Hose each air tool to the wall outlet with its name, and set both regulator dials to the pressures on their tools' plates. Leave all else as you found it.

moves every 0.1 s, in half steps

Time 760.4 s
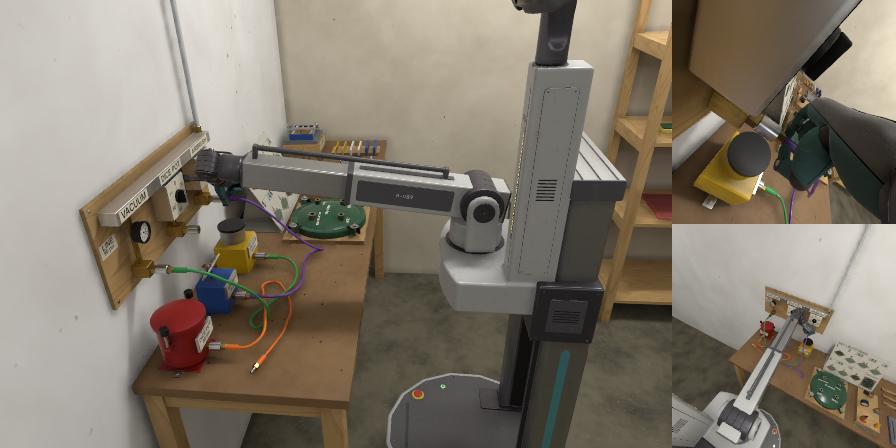C529 R406670606502599514514486598000t516537603i518562605m507533570r492529564l482531556e430627569

R498500499r500500501l501501500
R502500501t501499500i500500499r500500501l501500500
Rt501497501i500501500r501500500
Rt500495500i499502500r500500499
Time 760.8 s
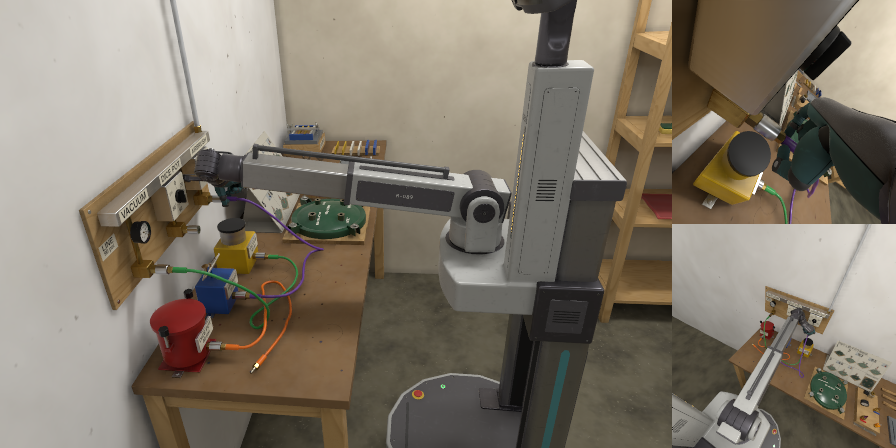C529 R406670606502599514513486598000t516535603i519564605m507533570r493529565l483531556e430627569

Rt500496500i500502500
Rt500499499i500502500
R501498503t500499500m500500504r500500503l500500502
R513486500t500496500i499502500m500502508r500499505l500499506
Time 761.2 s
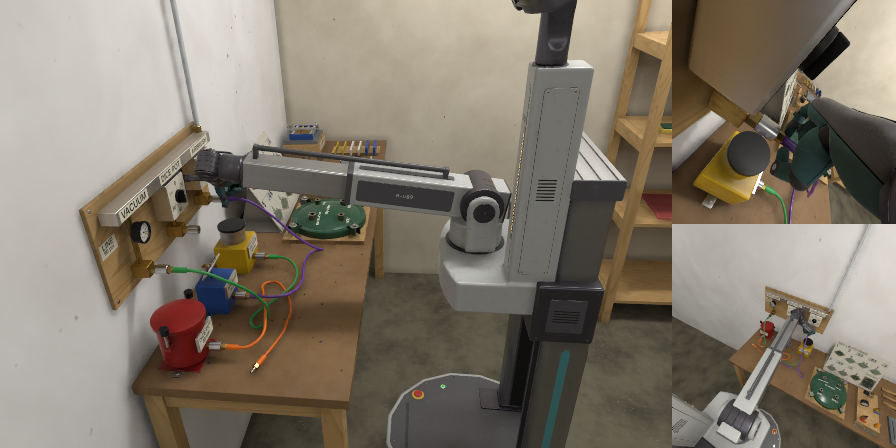C529 R407669606502599514513486598002t516532603i518566605m507533572r492529566l483531557e430627569

R524474498498498499500t500496501m500502509r499501509l500500506
R537470491498496499500t501497501m500503509l499501507
R547470486499494497500m500501505l500501505
R558478473499490497500t501499500m499501503r500502505l499501507
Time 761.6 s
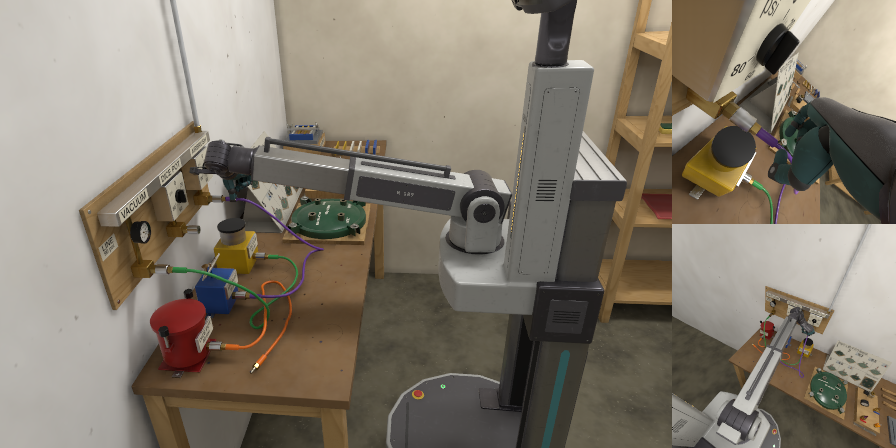C529 R415663603502599513510487599007t517529604i518568605m507535582r491530574l482532565e438622568

R567490459499484496500m499501503r500501503l500501502
R574504436497478495500r500501503l500501502
R575516420496474492500m500501503l500501503
R565528406496472492500l500500504
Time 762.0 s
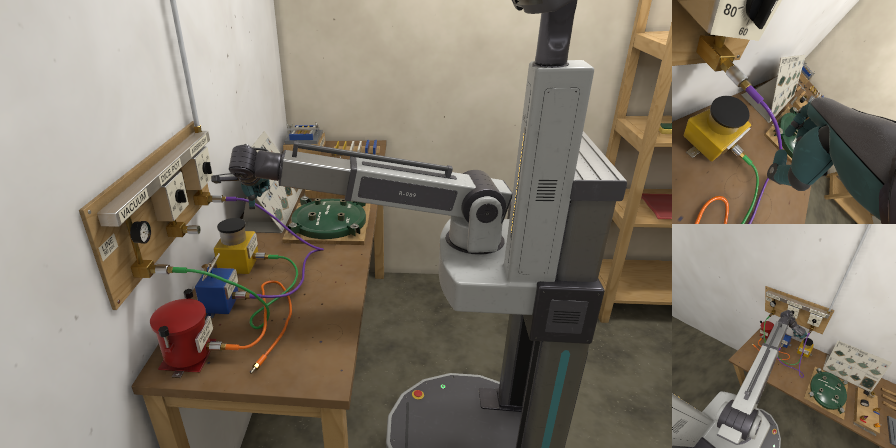C529 R431664588504599512492488599009t518528604i517568605m506536584r492531578l482532569e457622557

R553534400496472492500m500501502
R542540394498472493500m500500502
R536542394499472491500
R534542393497472491500
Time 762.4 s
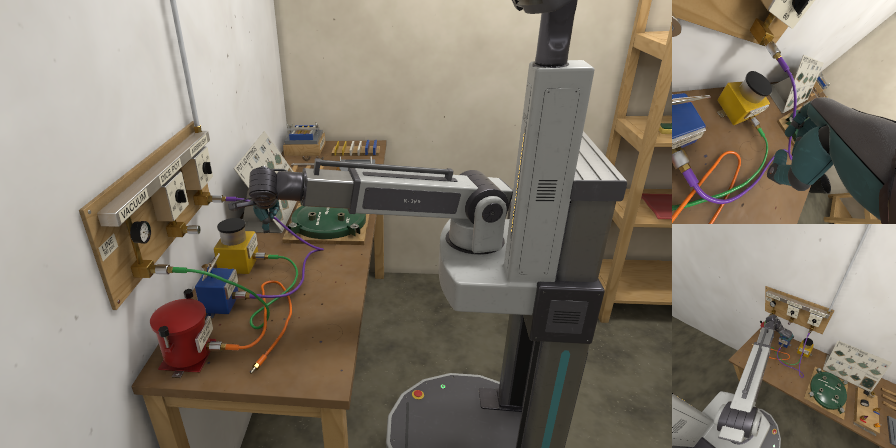C529 R440673564506599513471490595009t518528604i517568605m506536586r492531578l482532570e472629539

R536542394496474492500
R536540394498474493500
R536540394498472493500
R534542391499472491500
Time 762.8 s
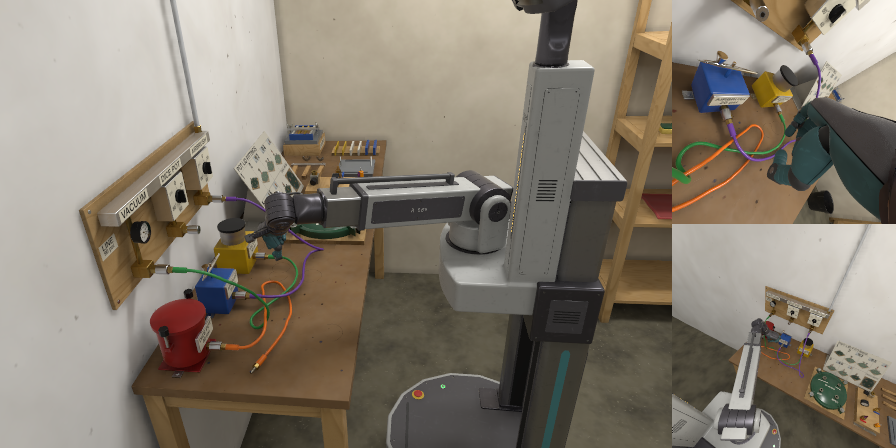C529 R448682541509599514452492587009t518528604i517568605m506536586r492531578l482532570e483636522

R534542393499472491500
R531544394499472491500
R525548394498472493500
R508560399499472491500
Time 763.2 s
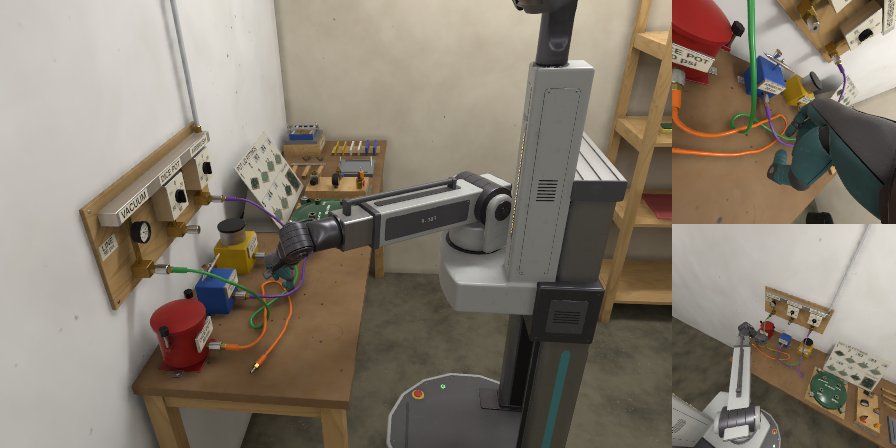C529 R455692518511598517434495575009t518528604i517568605m506536586r492531578l482532570e491643505

R489574406501470492500
R468584420501470492500
R454588430500472494500
R449586439500474494500
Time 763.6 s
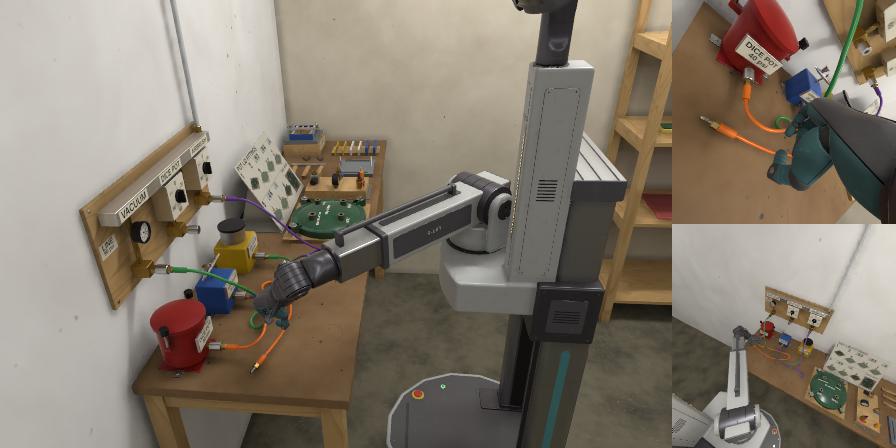C529 R448710501513597521419498559009t518528604i517568605m506536586r492531578l482532570e488657492

R451580445502474494500
R458568456501478496500
R465554465501484498500
R473540474499488497500
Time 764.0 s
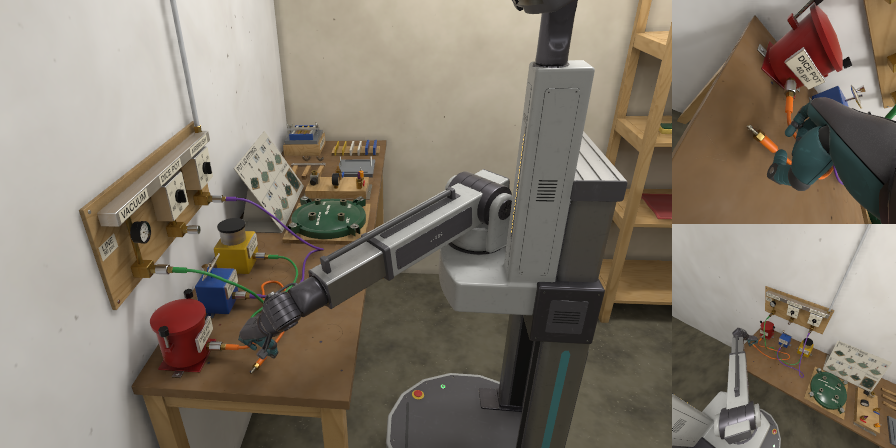C529 R441722492513596525412499548009t518528604i517568605m506536586r492531578l482532570e481669484

R480528483498492499500
R490514492
R496504499500498500500
hold
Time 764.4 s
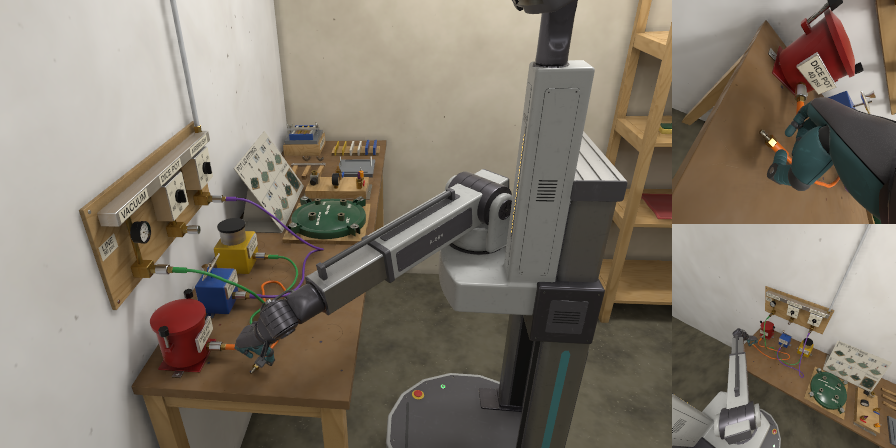C529 R438726490512596525410500544009t518528604i517568605m506536586r492531578l482532570e479672482

hold
hold
R495510496513498494500
R491518489525498487500
R491522489520498492500
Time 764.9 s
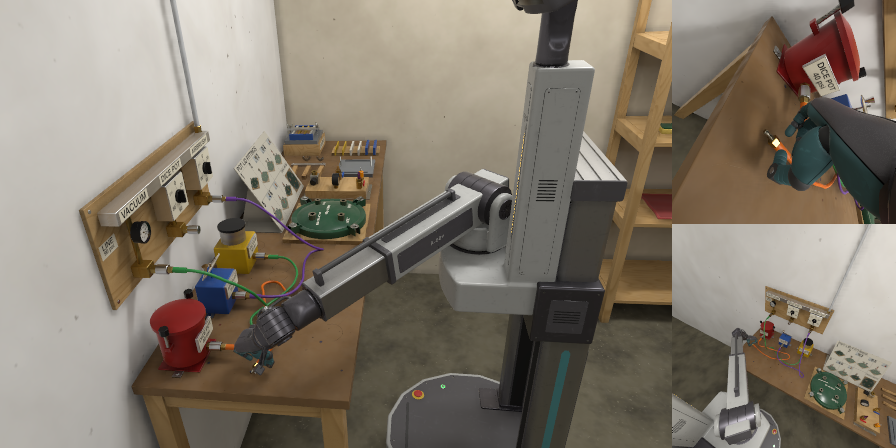C529 R438728489516593534410500543009t518528604i517568605m506536586r492531578l482532570e476675477

R496520499
R501514504
R502508501
R507504498
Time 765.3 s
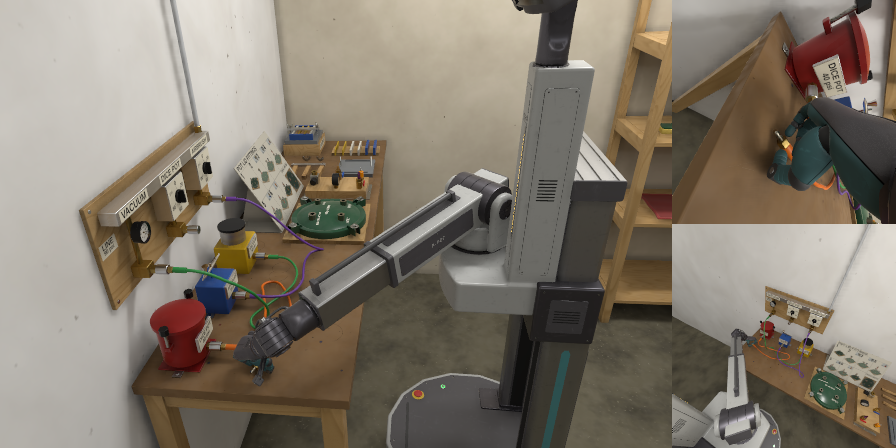C529 R437731488517591537410500543009t518528604i517568605m506536586r492531578l482532570e475678476

R514502496
R519500494
R522500491
R522500491
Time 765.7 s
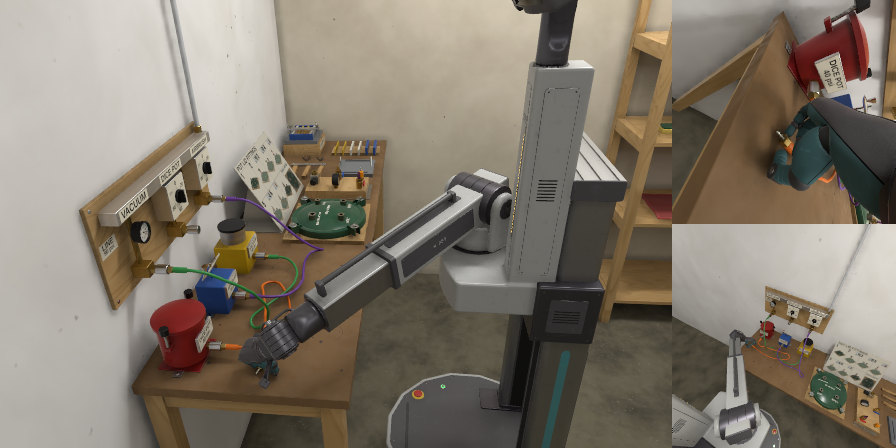C529 R441731486517591537410499543009t518528604i517568605m506536586r492531578l482532570e479679474

R520500492
R515500494
R509498497
R504490499498498499500
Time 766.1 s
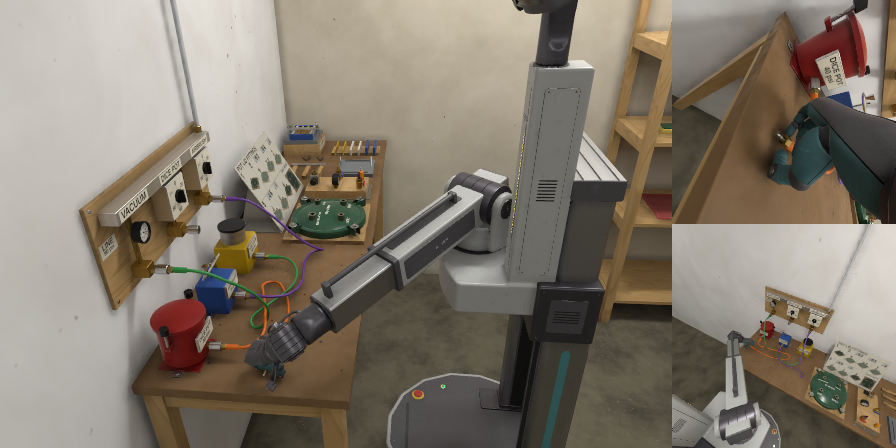C529 R445731485517591537410499543009t518528604i517568605m506536586r492531578l482532570e482678473

R501482504493496502500
R499482508485492506500
R498484512476486509500t500501501i500498500
R499486515471484511500t500502500i500497499
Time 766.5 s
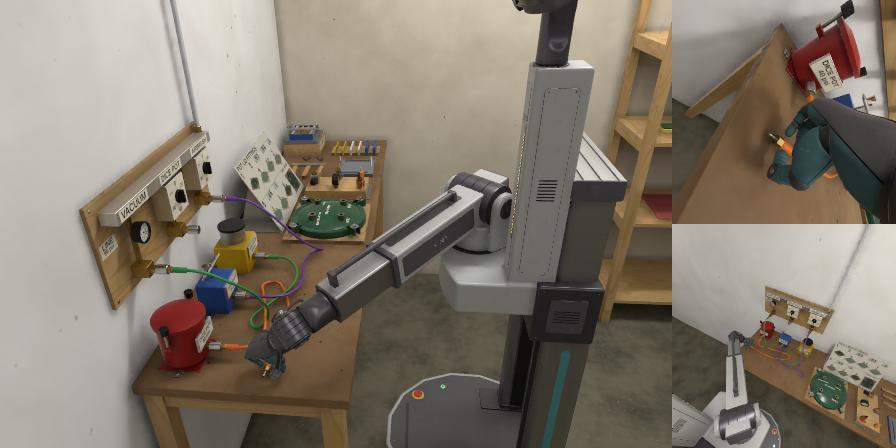C529 R445728485511595528407500537008t518528604i518567605m506536586r492531578l482532570e486674480

R499488515469482511500t501511496i502489495m500499497r500500497l501500498
R499494515470482509500t500502500i500498500m500501500r500501500l500501500
R497498514470482509500t500507498i501493497m500500499r500500498l501500499
R498500512470484507500t499496502i499504502m500501502r500500501l500500502
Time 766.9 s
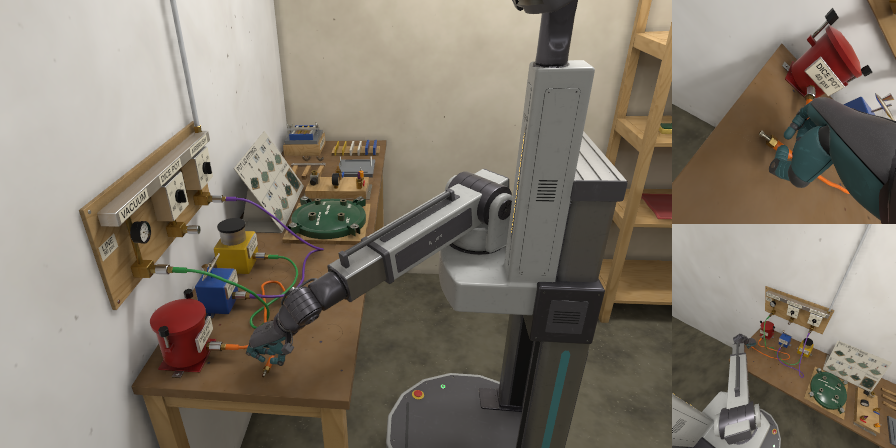C529 R445727487502600507403500524000t518534603i519562604m506536585r492532578l482532570e492672494

R498500512475486504500
R497500509484492503500
hold
hold
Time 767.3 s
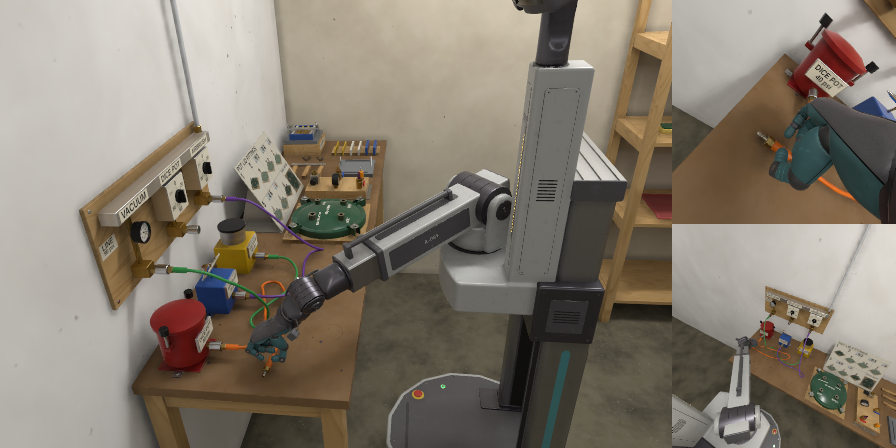C529 R444727488499600495402500518004t517531604i518564604m506536587r492531578l482532571e494672502

hold
R499500502
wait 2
R500510500500506500500
R502522501500510500500
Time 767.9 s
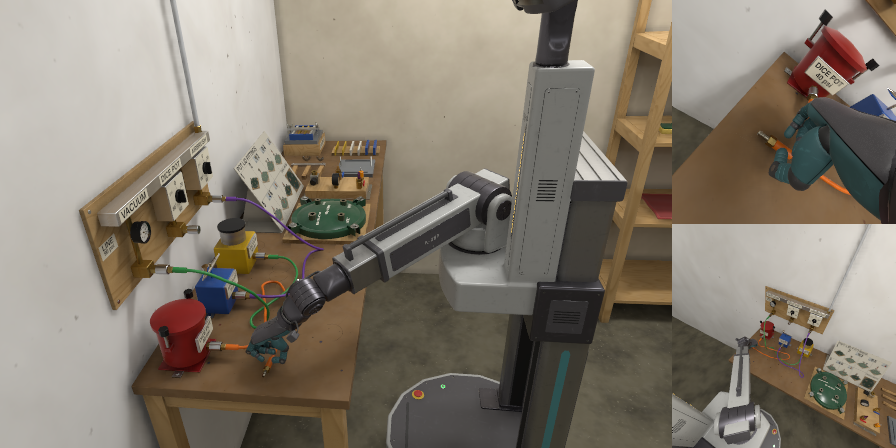C529 R445728488499600495402500521004t517531604i518564604m506536587r492531578l482532571e494672501

R502526501
R499522502
R497518501
R497514501
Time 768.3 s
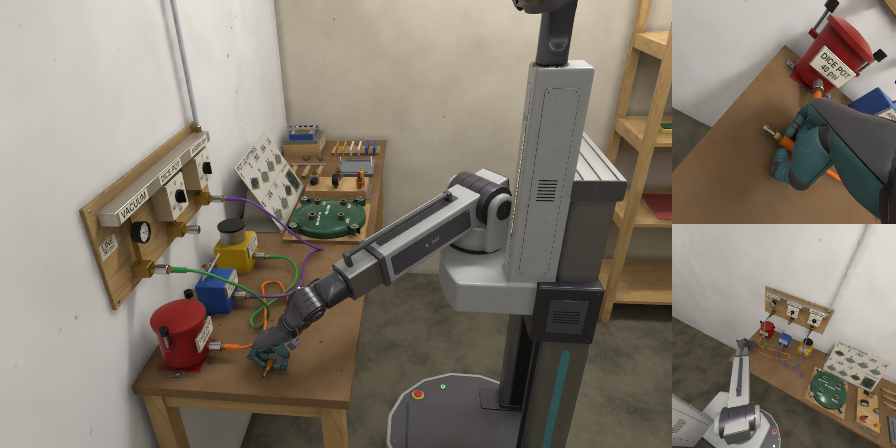C529 R445733488499600495402500522004t517531604i518564604m506536587r492531578l482532571e494677501

R499508502
hold
Rt500501501i500499501
Rt500504501i500497501
hold
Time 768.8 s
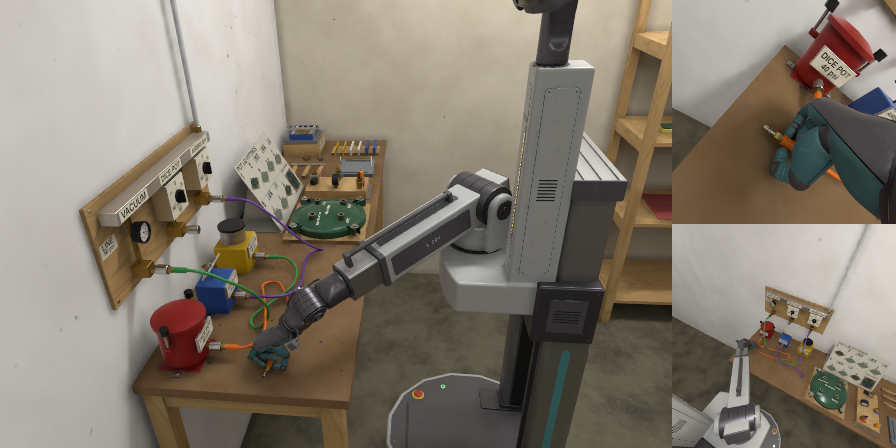C529 R445733488498600495402500522003t517531604i518563604m506536587r492531578l482532571e494677501

Rt500504500i500496500
Rt500503500i500496500
Rt500501500i500500501
Rt502508496i502492496m500499498r500500497l501500498
